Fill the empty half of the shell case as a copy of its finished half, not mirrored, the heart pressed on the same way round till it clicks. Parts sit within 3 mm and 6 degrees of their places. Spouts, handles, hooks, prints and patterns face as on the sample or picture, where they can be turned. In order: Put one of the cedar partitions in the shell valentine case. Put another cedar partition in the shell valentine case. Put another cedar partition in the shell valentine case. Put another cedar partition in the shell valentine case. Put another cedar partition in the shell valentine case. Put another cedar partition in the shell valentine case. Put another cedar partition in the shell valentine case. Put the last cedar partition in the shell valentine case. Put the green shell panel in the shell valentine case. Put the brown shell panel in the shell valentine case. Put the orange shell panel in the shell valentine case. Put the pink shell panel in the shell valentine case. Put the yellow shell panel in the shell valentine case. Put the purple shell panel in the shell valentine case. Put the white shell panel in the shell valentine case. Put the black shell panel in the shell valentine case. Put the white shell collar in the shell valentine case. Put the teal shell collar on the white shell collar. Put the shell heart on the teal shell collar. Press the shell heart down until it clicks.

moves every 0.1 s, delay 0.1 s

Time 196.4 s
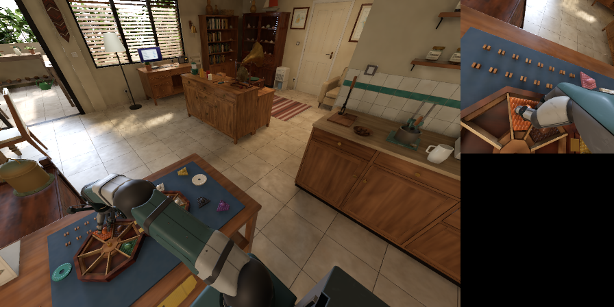C538 R360681349507584446475554580000t550540620i520549622m505540564e437584317

R501505500
R500507500
R500507501
R499505501
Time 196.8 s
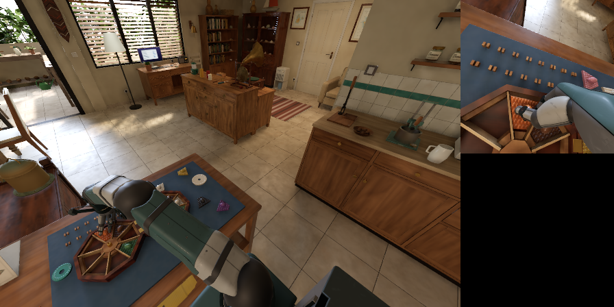C538 R360683348507584446475554580000t550540620i520549622m505540564e437584317

R499503501
Ri500502500
Ri500503501
hold
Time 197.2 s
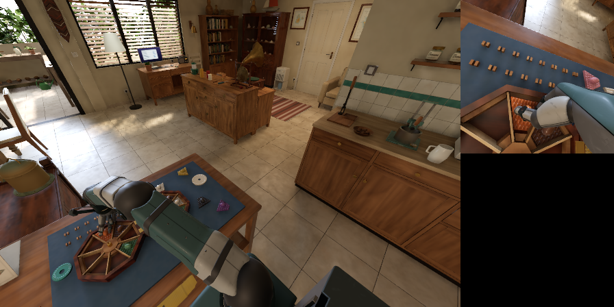C538 R360684349507584446475554580000t551539620i520547620m505540564e437585317

hold
Rt495502501
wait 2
Rt499510496i500496498
Rt497515494i500494497
Rt496520492i500492496
Rt495522491
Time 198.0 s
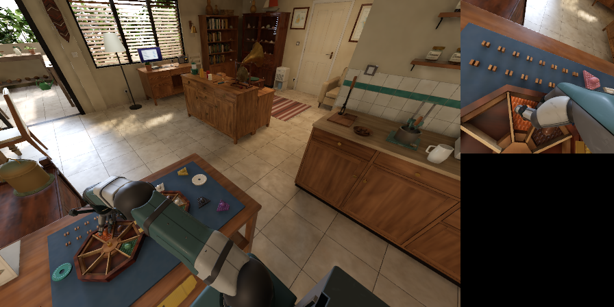C538 R360684349507584446475554580000t552541618i520546620m505540564e437585317

Rt495521491i500494497
Rt495518493
Rt497511497i499497499
hold
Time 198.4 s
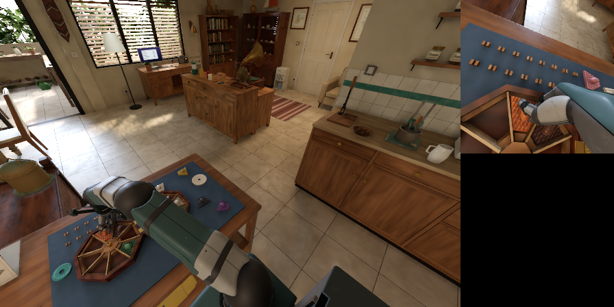C538 R360684349507584446475554580000t555552613i522544619m505540564e436585317

hold
Rt503481505i499505501
Rt503482506i500505502
Rt504487504
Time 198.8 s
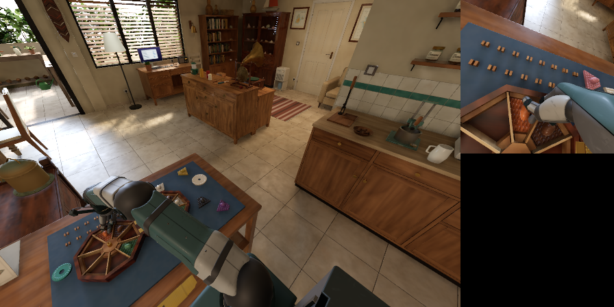C538 R360685349507584446475554580000t552558612i520542618m505540564e437585317

Rt503498500
R501500501t503502499
R502499501i500499500
R502497501
